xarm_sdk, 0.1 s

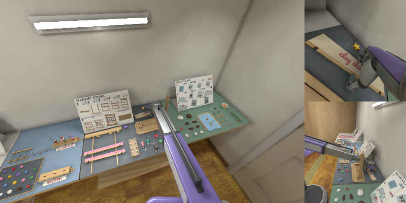R 853 224 -1, 0 1 -100, 90 44 0, 26, tips 16 17 107, 16 81 106, 6 34 81, -8 30 73, -18 32 65. Base. Camera 63 174 877, 74 2 -67, 2 -100 0
arm.set_servo_cartesian([853.4, 223.8, -1.0, 179.8, -0.2, 115.9])
arm.set_gripper_position(236)
arm.move_thumb(16.0, 16.7, 106.8)
arm.move_index(15.9, 80.6, 106.5)
arm.move_middle(6.3, 34.5, 80.9)
arm.move_ring(-8.4, 30.0, 73.1)
arm.move_little(-17.9, 31.7, 65.5)
base.move(0.0, 0.0, 0.0)

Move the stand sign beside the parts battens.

arm.set_servo_cartesian([853.5, 223.7, 6.3, 179.8, -0.3, 115.9])
arm.set_gripper_position(77)
arm.move_thumb(16.6, 22.0, 105.8)
arm.move_index(16.6, 74.9, 105.7)
arm.move_middle(6.3, 34.4, 80.8)
arm.move_ring(-8.6, 29.9, 72.4)
arm.move_little(-17.2, 31.9, 65.7)
